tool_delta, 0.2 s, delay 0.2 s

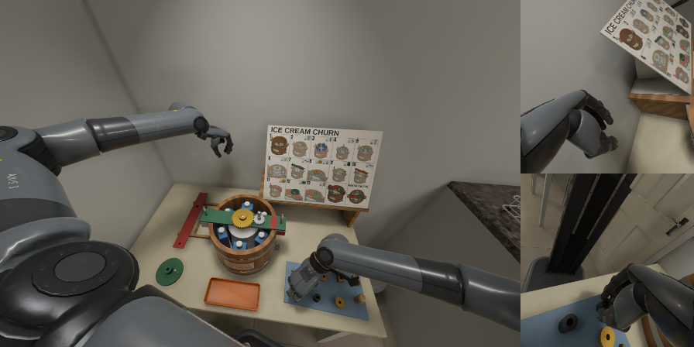R 137 697 165, -1 100 0, -87 -1 -49, 13, tips 17 30 123, 25 61 125, 6 59 124, -13 40 61. L -155 424 597, 1 100 2, -71 2 -70, 22, tips 17 -28 124, 25 -66 124, 6 -66 125, -13 -40 66. Base. Camera 747, 0 67 74, 100 0 0

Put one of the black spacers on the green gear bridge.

R498500398500500508487t501513496i499493497m500493498r500501496 L500500500500500500499t500501499i500500500m500501500r500500500 B500500500
